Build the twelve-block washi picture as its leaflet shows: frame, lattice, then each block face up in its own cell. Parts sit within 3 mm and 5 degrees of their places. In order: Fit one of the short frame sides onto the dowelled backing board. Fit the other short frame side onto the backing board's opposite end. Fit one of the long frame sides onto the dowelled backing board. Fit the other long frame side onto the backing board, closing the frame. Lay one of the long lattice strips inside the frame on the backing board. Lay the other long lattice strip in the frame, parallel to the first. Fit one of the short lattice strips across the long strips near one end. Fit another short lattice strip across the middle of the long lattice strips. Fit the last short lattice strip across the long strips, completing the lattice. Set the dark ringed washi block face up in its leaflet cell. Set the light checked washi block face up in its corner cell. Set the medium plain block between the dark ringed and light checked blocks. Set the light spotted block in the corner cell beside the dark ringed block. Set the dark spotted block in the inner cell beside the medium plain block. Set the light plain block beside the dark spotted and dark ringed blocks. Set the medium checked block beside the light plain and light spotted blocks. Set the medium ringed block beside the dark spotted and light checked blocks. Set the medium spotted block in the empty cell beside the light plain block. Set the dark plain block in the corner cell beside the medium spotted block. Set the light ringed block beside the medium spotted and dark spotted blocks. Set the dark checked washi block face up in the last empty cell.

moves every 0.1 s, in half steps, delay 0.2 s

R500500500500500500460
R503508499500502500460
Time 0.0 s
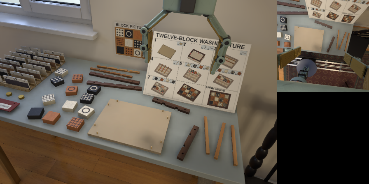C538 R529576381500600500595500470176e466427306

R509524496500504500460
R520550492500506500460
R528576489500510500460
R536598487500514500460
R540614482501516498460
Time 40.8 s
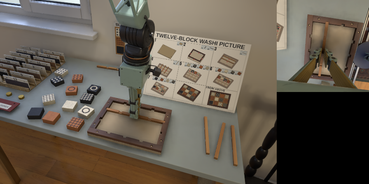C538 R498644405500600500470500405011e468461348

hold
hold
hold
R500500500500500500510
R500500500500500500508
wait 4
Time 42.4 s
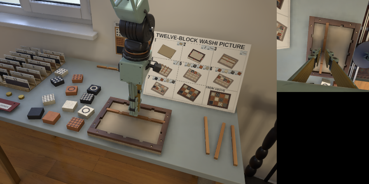C538 R498639406500600500470500405019e466458346

R473492621
R473498625503500499500
R472502627
R469502628505498498500
R471502629507498499500
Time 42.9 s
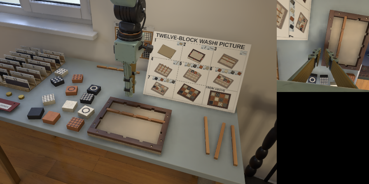C538 R492634432500600500471500404019e458465356

R471504629507498499500
R472504627
R471504629507498499500
R471502629
R472504627507498499500
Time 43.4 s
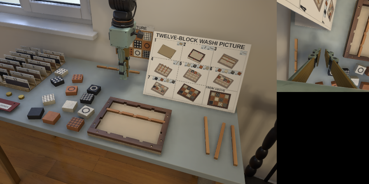C538 R484634464501600500472501404019e452483371

R473510621508498497500
R477516607
R482522585
R489528562507500499500
R495530536
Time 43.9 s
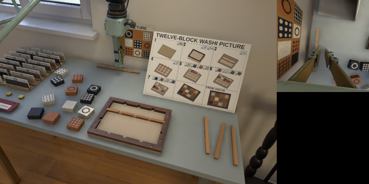C538 R476634494501600502473502404019e446511385

R497524519
R501516507
hold
hold
hold
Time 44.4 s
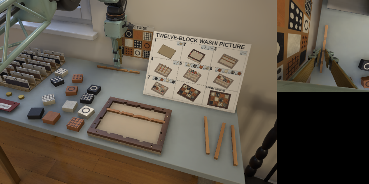C538 R474640503502600504473504404019e445525389

R496516498502498501500
R493528496
R495536497
R496530498
R500520500
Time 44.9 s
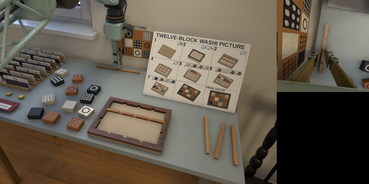C538 R474643503501600505474505404019e445524389

R500510500500498500481
hold
hold
hold
hold
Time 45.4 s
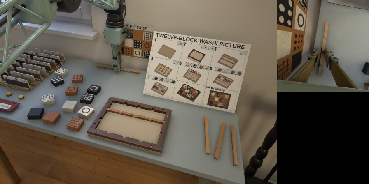C538 R473648503501600505475505403017e445526390

hold
R500498500
R500484500
R501468498
R500454491
R502454479
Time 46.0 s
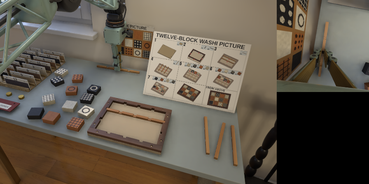C538 R473647503501600505475505403011e445525389

R504462453500502500500
R506472427
R507482403
R509488386
R510494373495502502500
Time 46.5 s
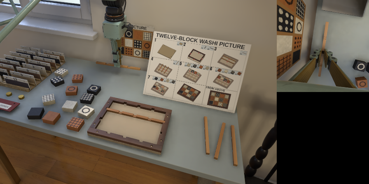C538 R474637494502600507474507404011e445506383

R513496368
R513498368
R516500367493502501500
R520500367
R522500368
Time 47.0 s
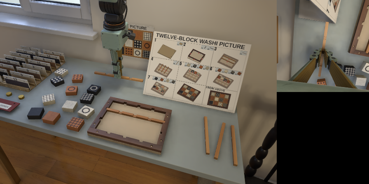C538 R477636465502600508474509404011e448477368

R525500367494502504500
R527500368
R531500368493502501500
R532500370493502501500
R532502375
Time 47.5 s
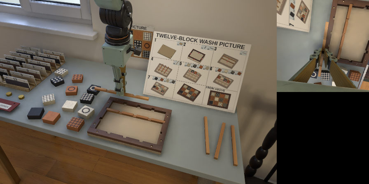C538 R483636427502600508472508404011e454459353

R533504382495502502500
R526508399
R522512421496502500500
R514518451
R508524475
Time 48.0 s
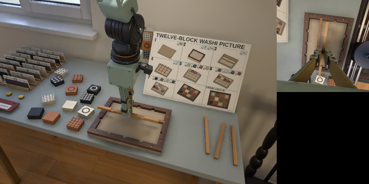C538 R491636396501600508471508405011e462449339

R504518493
hold
hold
R502500501
hold
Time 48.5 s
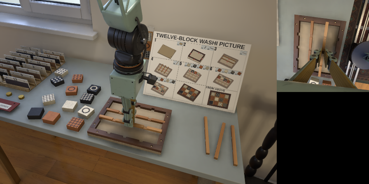C538 R493640389501600505470506405011e465450338

hold
R500502500
R500504500
R500508500
R500508500
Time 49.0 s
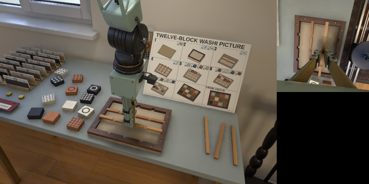C538 R493640389501600505470506405011e465450338

R502510501
R500510500
R500510500
R500510500
R500510500
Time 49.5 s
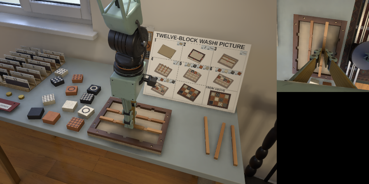C538 R493642389501600505470506405011e466452340

R500510500
R500508500
hold
hold
R500500500
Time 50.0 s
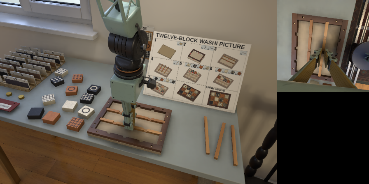C538 R493644389502600505470506405011e467453341

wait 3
R500500500500500500510
R500500500500500500508
hold
hold
R500496500
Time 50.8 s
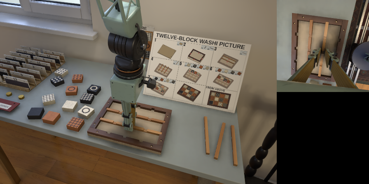C538 R493644389502600505470506405021e467453341

R500486500
R503472499500498500500
R513460497500494500500
R532456494498486499510
R565464490498470499500
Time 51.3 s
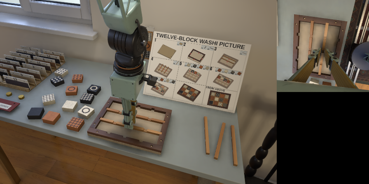C538 R494641389502600506471506404019e466451339

R594480487496456500500
R618492484496448500500
R624498482496444498500
R627502479497442496500
R629502480497442496500
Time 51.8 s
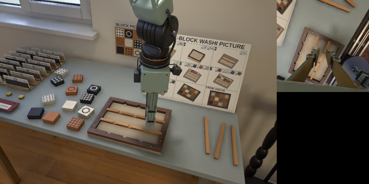C538 R515634386500600504505504400029e475450332

R629502480497442496500
R629502480498442495500
R626500481498442495500
R626502481500442496500
R622504481499444497500
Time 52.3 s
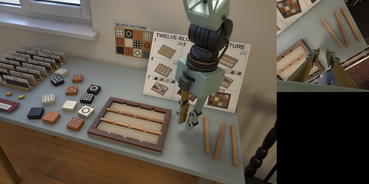C538 R544634382499600502550502413029e494458326

R615508482497448496500
R594516487498458495500
R567524491500470496500
R537530494500482496500
R516528499
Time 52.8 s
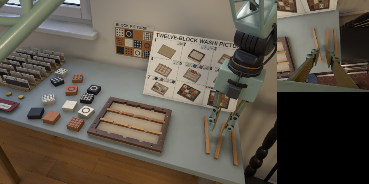C538 R576636377498600500586502449029e510470322

R504516502501498494500
R502504501
hold
hold
R501516503
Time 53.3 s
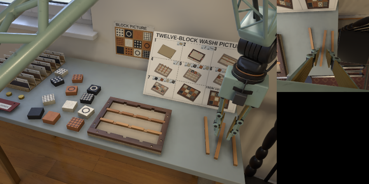C538 R579640377500600500589500454029e513475323

R502530505
R502538505500498500500
R501530503
R499518502
R499510502500500500471
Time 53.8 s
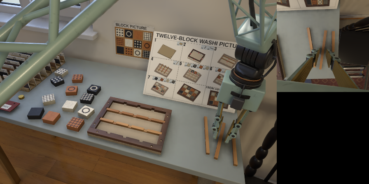C538 R580646378500600500589500454029e514478324

R500502500
hold
hold
hold
hold
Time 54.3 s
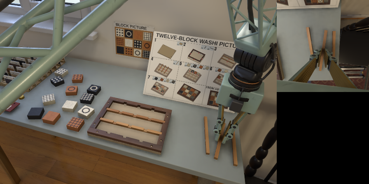C538 R580648378500600500589500455011e515480325

R500498500
R500486500
R497470501
R493456501
R480454503
R453462510499498502500
R421470518500494500500
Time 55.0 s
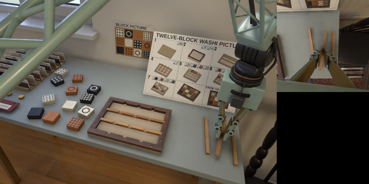C538 R579643378500600500589500455011e513476324

R396484524498492499500
R382490525497492501500
R376496527498492504500
R376498527498490504500
R376500527500490504500
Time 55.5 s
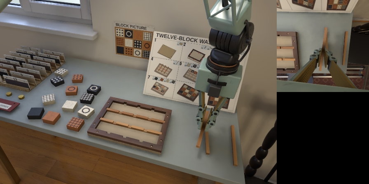C538 R558636382502600501591499459011e500464326

R376502527499492506500
R382502525500492504500
R391504525500492504500
R408508518498494504500
R431514517498496504500
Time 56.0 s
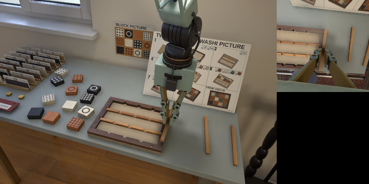C538 R527636389502600500594499466011e482456333

R457518510500496504500
R479520505
R495514502
R500506500
hold
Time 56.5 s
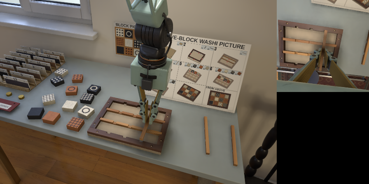C538 R511639392501600499595499470011e475456339

hold
hold
R499502502
R499506502
R499508502
R500510500
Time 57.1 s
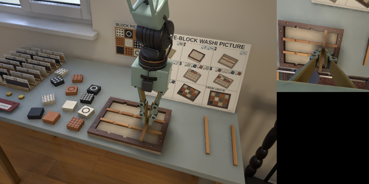C538 R511640392500600500595500470011e475457339

R500510500
R500510500
R500510500
R500508500
R500510500
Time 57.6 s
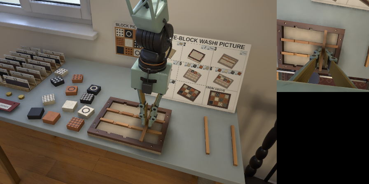C538 R511643393500600500595500470011e476458340

R500510500
hold
hold
R500500500
hold
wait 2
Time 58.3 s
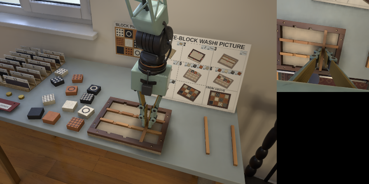C538 R511644393500600500595500470011e476459341

R500500500500500500510
R500500500500500500508
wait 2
R500496500
R500482500
R505468498
